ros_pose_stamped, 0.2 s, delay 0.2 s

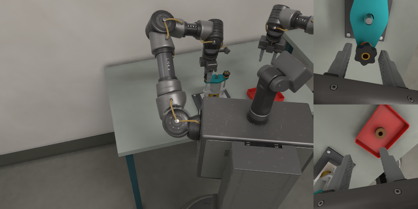R 600 -143 230, 0 0 -100, -29 -96 0, 46. L 494 143 198, 1 0 -100, -97 -23 -1, 45. Base. Camera -578 223 1172, 66 11 -74, 12 -99 -4
right_pose: {position: {x: 0.6003, y: -0.1431, z: 0.2304}, orientation: {x: -0.989, y: 0.146, z: 0.001, w: 0.001}}
right_gripper: {position: 0.0455}
left_pose: {position: {x: 0.4940, y: 0.1426, z: 0.1980}, orientation: {x: -0.783, y: 0.622, z: -0.002, w: 0.002}}
left_gripper: {position: 0.0455}
base: {forward: 0.0000, left: 0.0000, turn_left: 0.000}

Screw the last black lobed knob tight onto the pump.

right_pose: {position: {x: 0.6003, y: -0.1433, z: 0.2306}, orientation: {x: -0.989, y: 0.146, z: 0.001, w: 0.001}}
left_pose: {position: {x: 0.4939, y: 0.1424, z: 0.1986}, orientation: {x: -0.975, y: 0.223, z: 0.000, w: 0.000}}
